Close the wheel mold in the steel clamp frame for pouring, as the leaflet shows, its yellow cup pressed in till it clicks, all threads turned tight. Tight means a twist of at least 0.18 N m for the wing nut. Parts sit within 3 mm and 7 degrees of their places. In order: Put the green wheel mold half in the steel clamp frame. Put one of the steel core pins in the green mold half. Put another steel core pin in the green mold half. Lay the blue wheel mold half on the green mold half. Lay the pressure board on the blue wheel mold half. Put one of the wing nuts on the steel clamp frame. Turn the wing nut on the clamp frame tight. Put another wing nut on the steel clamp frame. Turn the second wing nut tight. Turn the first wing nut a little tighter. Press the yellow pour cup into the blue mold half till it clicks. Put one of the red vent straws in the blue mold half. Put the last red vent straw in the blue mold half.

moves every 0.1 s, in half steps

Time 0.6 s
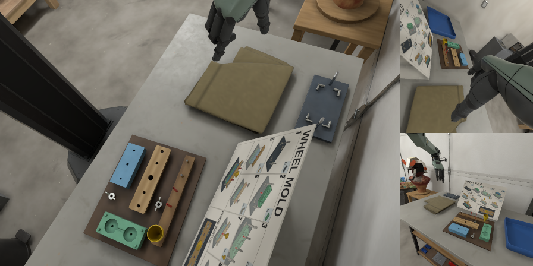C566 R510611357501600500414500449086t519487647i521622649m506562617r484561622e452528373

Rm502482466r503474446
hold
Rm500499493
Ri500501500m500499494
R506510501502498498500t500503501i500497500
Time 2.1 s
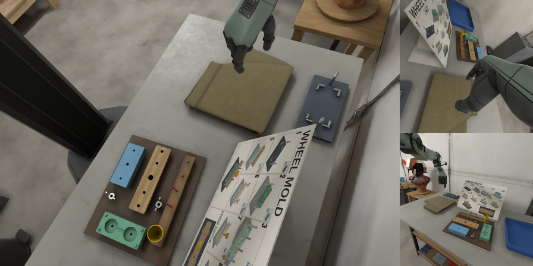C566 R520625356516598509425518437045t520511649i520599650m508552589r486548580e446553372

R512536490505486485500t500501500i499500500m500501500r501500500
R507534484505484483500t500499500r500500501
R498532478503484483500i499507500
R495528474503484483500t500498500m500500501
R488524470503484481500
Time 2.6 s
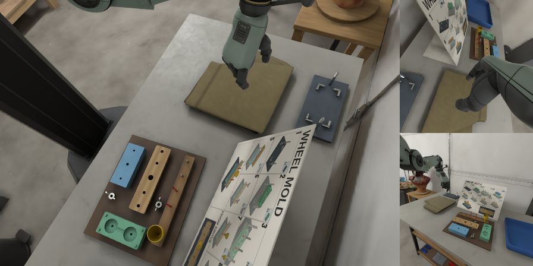C566 R521634351529594517439532428044t520513649i519599650m508553590r486549580e435573368

R479518463501484482500
R474516458499484482500
R467510451499484482500
R457504443497484482500
R450498436493484483500
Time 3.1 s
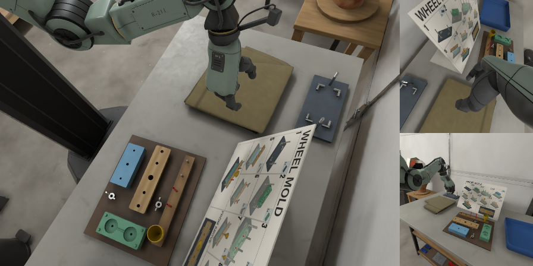C566 R512636338542588521457539419045t520513649i519599650m508553590r486549580e417594363

R440492430491486485500
R433488425491486485500
R431486421490488488500
R429484422488492490500
R429482425486494492500
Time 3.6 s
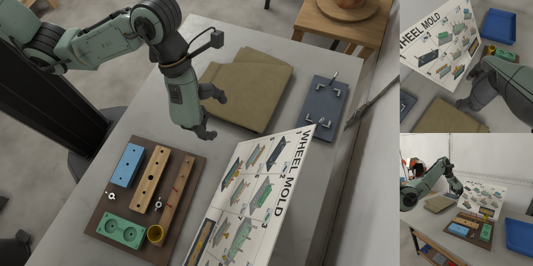C566 R493632317550585518472535411045t520513649i519599650m508553590r486549580e395607357

R431480425487494494500
R429480425485496497500
R430482427486498499500
R428482428486498501500
R428482428486500503500
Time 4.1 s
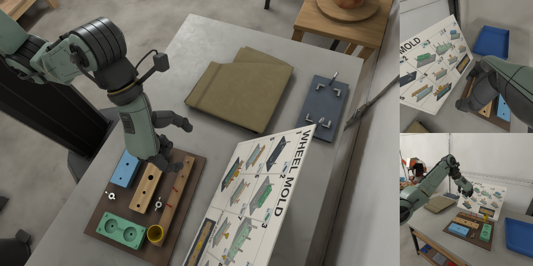C566 R473626296551585509476524406045t520513649i519599650m508553590r486549580e381612355

R428484428488502502500
R426486430488502502500
R426488430487504504500
R425488432487504506500
R425490432487504508500
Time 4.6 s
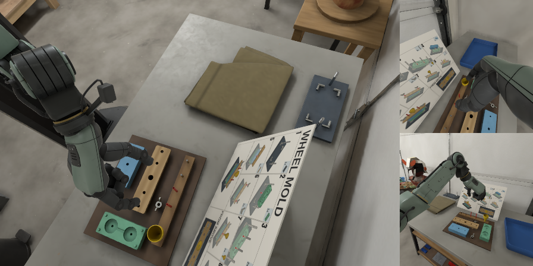C566 R452622276548588498474512404045t520513649i519599650m508553590r486549580e372614353

R423490433489506508500
R421492435489506508500
R424494439490506510500
R434496449494508509500
R445496457495506507500
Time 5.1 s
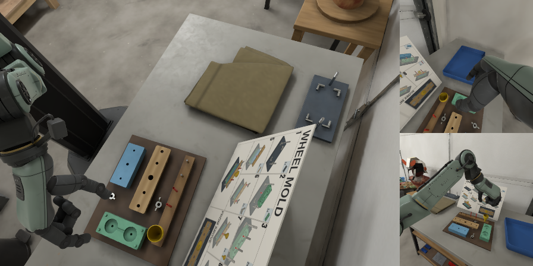C566 R432621259541591489468503405045t520513649i519599650m508553590r486549580e367615351

R460498469495504505500
R474498480497504505500
R486500492
hold
R500500500498500500500
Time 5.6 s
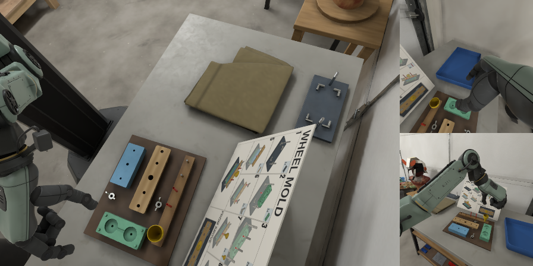C566 R427621255538591487466500406045t520513649i519599650m508553590r486549580e365615350

hold
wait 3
R500500498 B500500501
R498500498 B500500503
R498500498500502500500 B500500504
R498500498 B500500505
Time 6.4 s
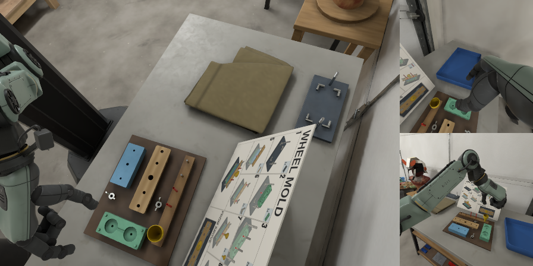C566 R427621256538591486466500406045t520513649i519599650m508553590r486549580e365615351

R495500497 B500500506
R493500493500502500500 B500500507
R491500494 B500500507
R488500492500502500500 B500500508
R488500490500504500500 B500500509
